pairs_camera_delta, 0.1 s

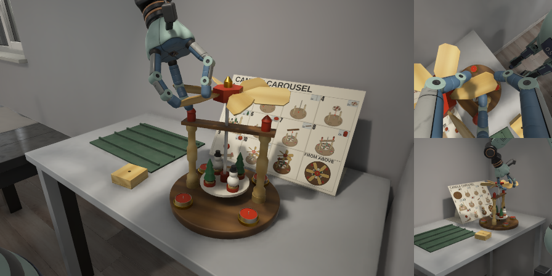R -33 -73 478, 34 94 -8, -88 35 31, 48, tips 0 -32 147, 27 15 146, -29 16 147. Base. Camera 399, 1 -92 -40

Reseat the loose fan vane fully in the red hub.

position x=-2 y=+1 z=-1 rotation rx=+0.1 ry=+0.0 rz=+0.0 grip=-15 thumb thumb_x=+0 thumb_y=+3 thumb_z=-1 index index_x=-3 index_y=-2 index_z=-1 middle middle_x=+3 middle_y=-2 middle_z=-1 | base forward=+0 left=+0 turn_left=+0.0
